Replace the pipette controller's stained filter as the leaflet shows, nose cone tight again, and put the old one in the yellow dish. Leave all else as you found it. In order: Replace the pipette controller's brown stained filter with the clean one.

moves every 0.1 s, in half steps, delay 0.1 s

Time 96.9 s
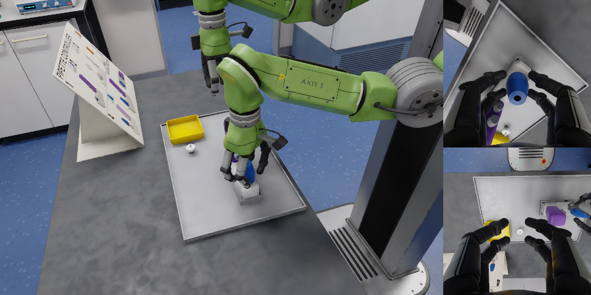C541 R496595419500600500527500404026t518479646i518521646m482521646r482479646e562558449 L510625371500600500430500428035t518526646i518474646m482474646r482526646e586575366

L500498500500606500500
L502498501500608500500
L503498500500606500500
L503498500500606500500
L503498500502606501500
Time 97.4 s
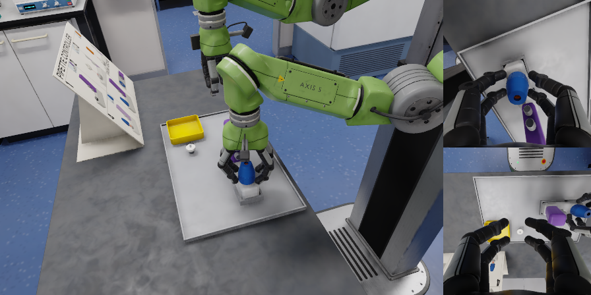C541 R496595419500600500527500404026t518479646i518521646m482521646r482479646e562558449 L510625371501600500402501519035t518526646i518474646m482474646r482526646e585578366

L503498500502606501500
L503500500500594500500t500495500i500504500m500505500r500495500
L502500501500568500500t500490500i500510500m500510500r500490500
L502500501500548500500t500489500i500511500m500511500r500489500
L500498500500526500500t500499500i500502500m500502500r500498500
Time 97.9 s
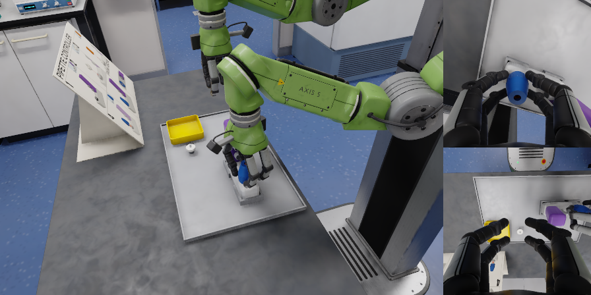C541 R496595419500600500527500404026t518479646i518521646m482521646r482479646e562558449 L510625371500600500447500585023t518519646i518480646m482481646r482520646e584582366

Lt500497498i500506498m500505498r500495498
Lt500493496i500512495m500510495r500490495
L504498501500500500500
Lt500491497i500512495m500510496r500489496
Lm500509498
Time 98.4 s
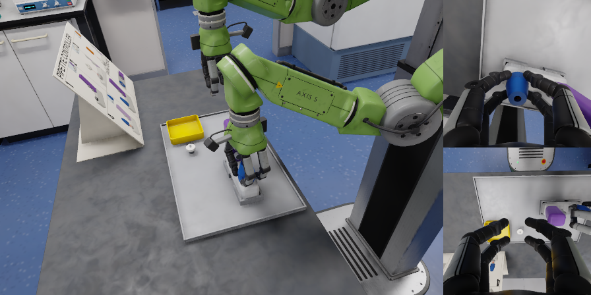C541 R496595419500600500527500404026t518479646i518521646m482521646r482479646e562558449 L510625371500600500453500588018t519517645i518483645m482485645r482516645e583586366

L500498500500490500500i500511497
L500498500500462500500
L503498500500434500500
L503498500499412502500i500513495m500511496e502498501
L503498500500398500500t499491497i500515494m500513495r500487496
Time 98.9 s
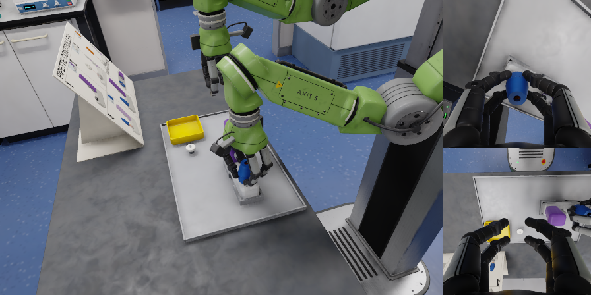C541 R496595419500600500527500404026t518479646i518521646m482521646r482479646e562558449 L510625371501600500426500567017t519516645i518483646m482485646r482516645e583585366

L502498501500392500500t499489496i500516493m500514494r500485494
L500496500500392500500t499488496i500517493m500515494r500484494
L503498500500394500500
L503498500500392500500
L503498500500392500500e500492500
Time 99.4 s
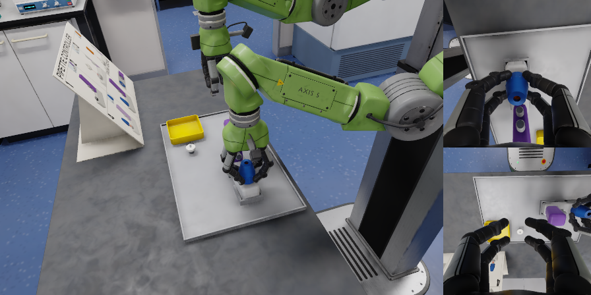C541 R496595419500600500527500404026t518479646i518521646m482521646r482479646e562558449 L510625371500600500403501474016t519516646i518484646m482485645r482515645e584582366

L503498500498392499500
L502498501498394499500
L502498501500392500500
L503498500499392502500
L503498500500392500500e500490500
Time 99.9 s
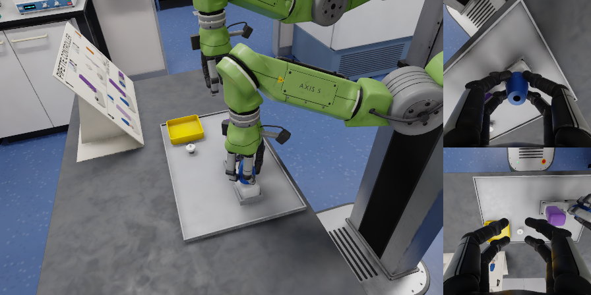C541 R496595419500600500527500404026t518479646i518521646m482521646r482479646e562558449 L510625371500600500471500404016t519516646i518484646m482485645r482515645e585579366

L502498501500394500500
L502498501500394500500
L503498500500392500500
L502498501500392500500
L502498501500392500500e500488500
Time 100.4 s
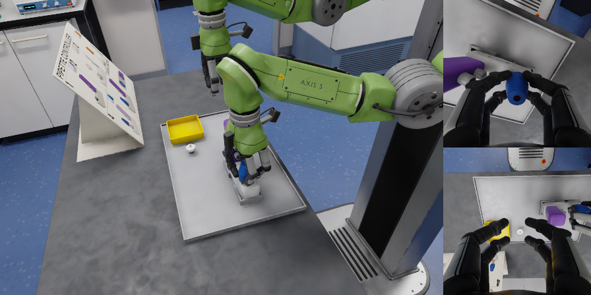C541 R496595419500600500527500404026t518479646i518521646m482521646r482479646e562558449 L510625371501600500565500424016t519516646i518484646m482485645r482515645e585575366

L502496501500394500500
L503498500500392500500
L503498500499392502500
L502498501499392502500e500490500
L502498501500392500500
